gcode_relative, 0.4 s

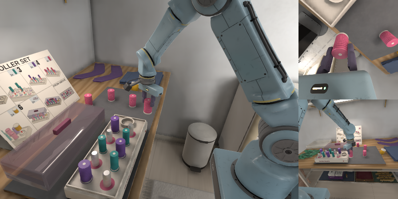R 483 -241 138, 0 0 -100, 86 -51 0, 36. Base. Camera 364 413 523, 13 -86 -50, -98 -19 7

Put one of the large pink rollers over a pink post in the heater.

G91 G1 X20.1 Y76.6 Z30.0 A-0.2 B0.0 C-10.7 S27.2
